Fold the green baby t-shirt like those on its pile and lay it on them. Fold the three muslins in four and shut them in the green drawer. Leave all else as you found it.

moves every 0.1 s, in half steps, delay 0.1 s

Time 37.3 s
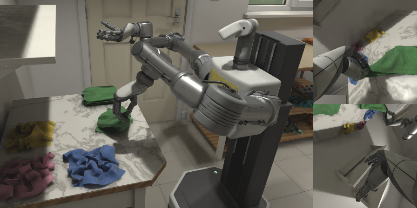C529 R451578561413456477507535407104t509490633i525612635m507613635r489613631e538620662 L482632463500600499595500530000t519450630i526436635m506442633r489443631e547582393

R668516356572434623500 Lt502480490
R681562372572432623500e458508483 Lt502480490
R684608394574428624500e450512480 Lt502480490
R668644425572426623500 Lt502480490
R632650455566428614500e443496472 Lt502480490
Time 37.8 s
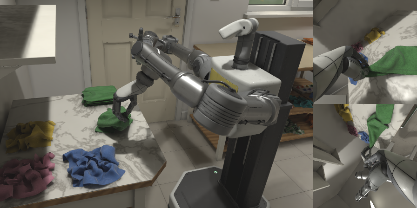C529 R494588528502442419486580442104t509490633i525612635m506613635r489613631e530623659 L482632463500600499595500530000t519450630i526436635m506442633r489443631e547581393

R584616479555440593500e440486469 Lt502480490
R543576487544456571500 Lt502480490
R516546489533466558500 Lt502480490
R502536491531470554500e443468459 Lt502480490
R492532494531474552500e450462464 Lt502480490
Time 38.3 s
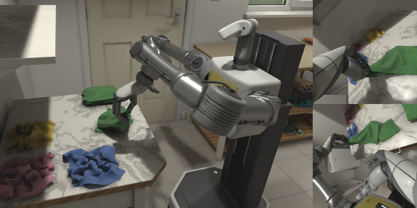C529 R516618521564507423445574462104t509490633i525612635m506613635r489613631e516620651 L482632463500600499595500530000t519450630i526436635m506442633r489443631e547581393

R484528498531478552500e454458458 Lt502480490
R477526500532480550500e458458463 Lt502480490
R470520503532484547500e464454462 Lt502480490
R466514504530486546500e470452464 Lt502480490
R462508506532488544500e471452463 Lt502480490
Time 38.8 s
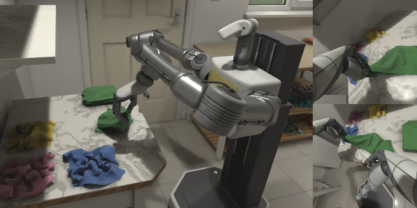C529 R511628522563555445423555467104t509490633i525612635m506613635r489613631e505609642 L482632463500600499595500530000t519450630i526436635m506442633r489443631e547581393

R458502508530490543500e475454463 Lt502480490
R456496512530492540500e481452465 Lt502480490
R457490513528494539500e486452469 Lt502480490
R457484513528496536500e488454473 Lt502480490
R460480512524498534500e492456471 Lt502480490
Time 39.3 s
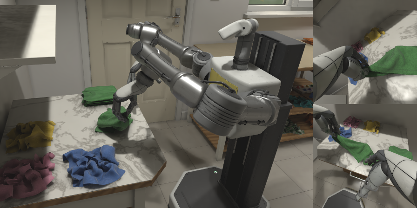C529 R498630525541586469410532471104t509490633i525612635m506613635r489613631e501597634 L482632463500600499595500530000t519450630i526436635m506442633r489443631e547581393

R462476514524500531500e494458475 Lt502480490
R465474513521500529500e497462478 Lt502480490
R469474511519502525500e497466480 Lt502480490
R473474512517502523500e499470482 Lt502480490
R477474510514502521500e501472486 Lt502480490
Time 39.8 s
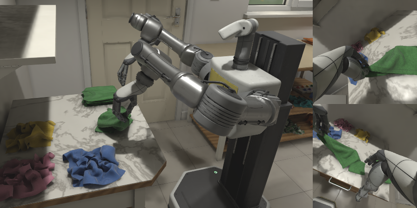C529 R487625530516598488404513475104t509490633i525612635m506613635r489613631e500586628 L482632463500600499595500530000t519450630i526436635m506442633r489443631e547581393

R481476508512502517500e501476488 Lt502480490
R486480509510502513500e501480488 Lt502480490
R490484507509502512500e500486490 Lt502480490
R494488505507502508500e499490494 Lt502480490
R496492502504500505500 Lt502480490
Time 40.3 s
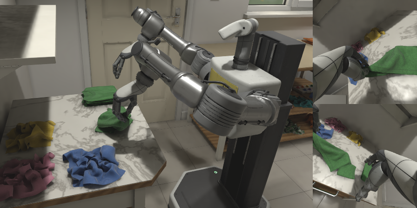C529 R481620533501600499403501478104t509490633i525612635m506613635r489613631e501580625 L482632463500600499595500530000t519450630i526436635m506442633r489443631e547581393

Lt502480490
Lt502480490
Lt502480490
Lt502480490
Lt502480490
Lt502480490
R504498498 Lt502480490
R506496499 Lt502480490
Lt502480490
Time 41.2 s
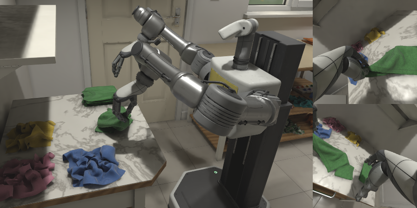C529 R480619533500600500403500478104t509490633i525612635m506613635r489613631e501579625 L482632463500600499595500530000t519450630i526436635m506442633r489443631e547581393

Lt502480490
Lt502480490
Lt502480490
Lt502480490
Lt502480490
Lt502480490
Lt502480490
Lt502480490
Lt502480490
Lt502480490
Lt502480490
Lt502480490
Lt502480490
Lt502480490
Lt502480490
Lt502480490
Lt502480490
Lt502480490
Lt502480490
Lt502480490
Lt502480490
Lt502480490
Lt502480490
Lt502480490
Lt502480490
Lt502480490
Lt502480490
Lt502480490
Lt502480490
Lt502480490
Lt502480490
R504500495m500499500r500499500 Lt502480490
R503504492t500502501i500498501m500498500r500498500 Lt502480490
R505512486500502500500t500504501m500499500r500497500 Lt502480490
R506516482t500499500i500501500r500499500 Lt502480490
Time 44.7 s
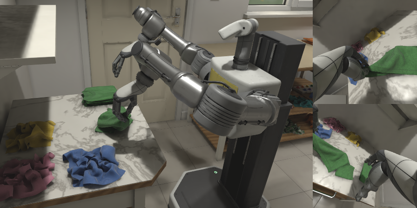C529 R481619533500600500403500478104t509490633i525612635m506612635r489612631e500579625 L482632463500600499595500530000t519450630i526436635m506442633r489443631e547581393

R507520478500502500500t500502500i500499500m500497500r500497500 Lt502480490
R507522475t500502500i500498500m500495500r500495500 Lt502480490
R508524473500502500500t501505500i500495500m500495500r500495500 Lt502480490
R508522473t501505500i500496500m500495500r500495500 Lt502480490
R508522473500502500500t501504500i500496500m500495500r500495500 Lt502480490
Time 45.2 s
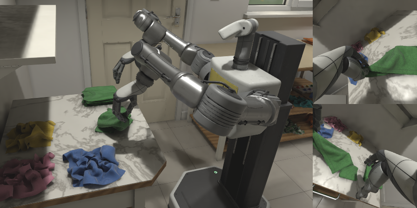C529 R482625527500600500402500479096t509495634i525607636m506607635r489606631e495580618 L482632463500600499595500530000t519450630i526436635m506442633r489443631e547581393

R508522473t501505500i500496500m500495500r500495500 Lt502480490
R507522475500502500500t501505500i500496500m500495500r500496500 Lt502480490
R507522475t501505500i500497500m500495500r500495500 Lt502480490
R507522475499502502500t501505500i500496500m500495500r500496500 Lt502480490
R507522475499502502500t501505500m500495500r500495500 Lt502480490
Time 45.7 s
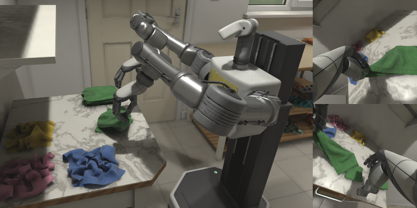C529 R483631520501600500402501481081t511503634i525601636m506599635r489599631e490581610 L482632463500600499595500530000t519450630i526436635m506442633r489443631e547581393

R507522475500502500500t501505500i500496500m500495500r500496500 Lt502480490
R508524473500502500500t501505500i500496500m500495500r500495500 Lt502480490
R507524475500502500500t501505500m500495500r500496500 Lt502480490
R507524475500502500500t501505500i500495500m500495500r500495500 Lt502480490
R507522475500502500500t501504500m500495500r500496500 Lt502480490
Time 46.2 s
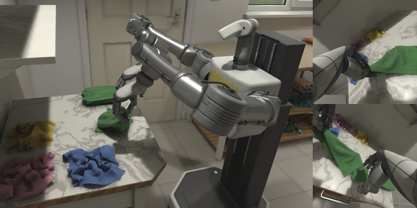C529 R484638513500600500401500483066t512511634i525595636m506591635r489592631e485583600 L482632463500600499595500530000t519450630i526436635m506442633r489443631e547581393

R507522475t501504500i500495500m500495500r500495500 Lt502480490
R508522473500502500500t501504500i500496500m500496500r500496500 Lt502480490
R509524474t501504500i500494500m500495500r500495500e489504461 Lt502480490
R507522475499502502500t501504500m500496500r500495500e490506464 Lt502480490
R505520476499502502500i500495500m500495500r500495500 Lt502480490
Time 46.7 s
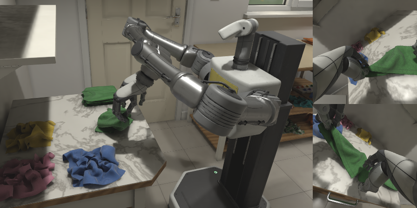C529 R486644507501600500401501485053t513516634i524588636m506584635r489585631e482585592 L482632463500600499595500530000t519450630i526436635m506442633r489443631e547581393

R506520479500502500500t501503501i500495500r500496500 Lt502480490
R506516482500502500500t500503501i500494500m500497500 Lt502480490
R505510486t501504500 Lt502480490
R503506492t500507499i500496499m500497500 Lt502480490
Rt500501500i500499500m501500500 Lt502480490
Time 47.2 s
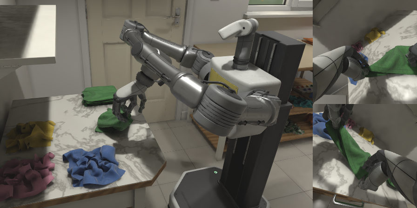C529 R486649502500600500401500486042t514521634i524580636m506579635r489580631e480587585 L482632463500600499595500530000t519450630i526436635m506442633r489443631e547581393

Lt502480490
Rt500498500m500501500 Lt502480490
Lt502480490
Lt502480490
Lt502480490
Lt502480490
Lt502480490
Lt502480490
Lt502480490
Lt502480490
Lt502480490
Lt502480490
Lt502480490
Lt502480490
Lt502480490
Lt502480490
Lt502480490
Lt502480490
Lt502480490
Lt502480490
Lt502480490
Lt502480490
Lt502480490
Lt502480490
Lt502480490
Lt502480490
Lt502480490
Lt502480490
Lt502480490
Lt502480490
R499512502 Lt502480490
R497530500 Lt502480490
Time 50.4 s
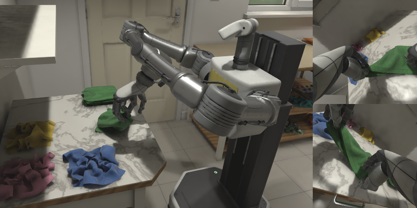C529 R486650501500600500401500486040t514523634i524579636m506579635r489580631e480587584 L482632463500600500595500530000t519450630i526436635m506442633r489443631e547581393

R494542501 Lt502480490
R494544501 Lt502480490
R497530500 Lt502480490
R502514501 Lt502480490
Lt502480490
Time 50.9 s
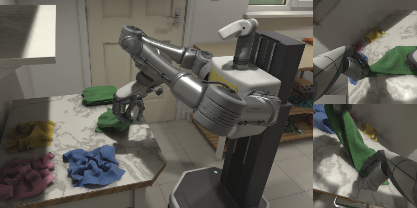C529 R485659501500600500401500486040t514523634i524579636m506579635r489580631e478592583 L482632463500600500595500530000t519450630i526436635m506442633r489443631e547581393

R502498501 Lt502480490
Lt502480490
Lt502480490
R503500500 Lt502480490
Lt502480490
R502502501 Lt502480490
R502502501 Lt502480490
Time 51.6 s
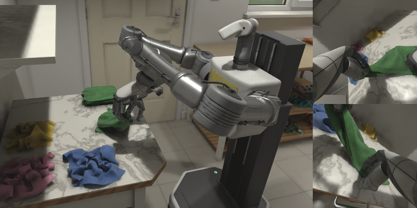C529 R485659501500600500401500486040t514523634i524579636m506579635r489580631e478593583 L482632463500600500595500530000t519450630i526436635m506442633r489443631e547581393

R502504501 Lt502480490
Lt502480490
Lt502480490
Lt502480490
R502502501 Lt502480490
Rt500501500i500497500m500498500r500498500 Lt502480490
Rt501505500i500495500m500495500r500495500 Lt502480490
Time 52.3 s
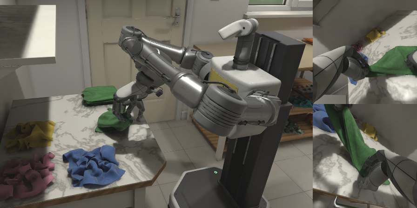C529 R485660501500600500401500486040t514523634i524579636m506579635r489580631e477593583 L482632463500600500595500530000t519450630i526436635m506442633r489443631e547581393

R503500500502500501500 Lt502480490
Rt500503500m500499500r500495500 Lt502480490
Rt501509498i500494498m500498499r500494500 Lt502480490
R502502501t500501500i500499500m500499500r499500500 Lt502480490
Rt500503500i500497500m500498500r500498500 Lt502480490
